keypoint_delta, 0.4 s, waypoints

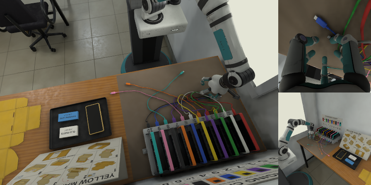R 386 749 338, -4 97 23, -99 -7 12, 61, tips 0 -39 147, 35 -12 146, 23 31 146, -22 31 146, -37 -12 146. Base. Camera 1599, -2 92 39, 100 2 0

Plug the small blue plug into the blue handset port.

R497503512494499504502499499t500501500i504499502m500500500r500500500l500501500 B500500500
